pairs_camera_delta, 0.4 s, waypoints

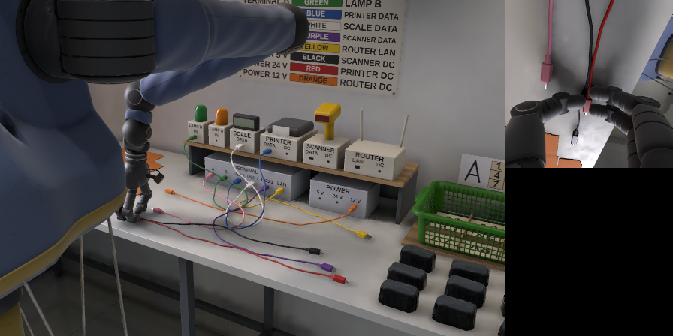R -343 144 1491, -12 92 37, -35 31 -89, 4, tips 0 -16 158, 15 9 159, -15 11 160. Base. Camera 662, 0 -94 -35

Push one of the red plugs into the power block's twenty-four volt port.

position x=+4 y=-28 z=-13 rotation rx=-0.1 ry=+0.2 rz=+0.1 grip=-4 thumb thumb_x=+0 thumb_y=+14 thumb_z=-7 index index_x=+0 index_y=-10 index_z=-5 middle middle_x=+0 middle_y=-11 middle_z=-6 | base forward=+0 left=+0 turn_left=+0.0
